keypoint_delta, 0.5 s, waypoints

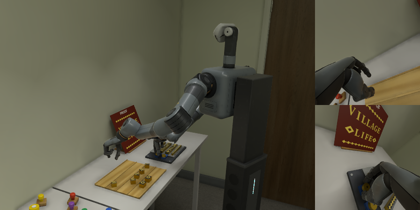R 15 772 1655, 1 100 3, -18 -2 98, 20, tips 15 28 123, 25 65 125, 6 65 124, -13 40 60. L -230 680 1399, -3 100 2, 98 3 -22, 16, tips 16 -24 123, 25 -68 125, 6 -44 75, -13 -40 66. Base. Camera 1613, 1 27 96, 100 -2 0

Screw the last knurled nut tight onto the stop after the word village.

R503498503529500519459501474t501498500i500505500m500502499r500500502 L501499501504501499496500501t500500500i500500500m500500500r500500500 B500500500
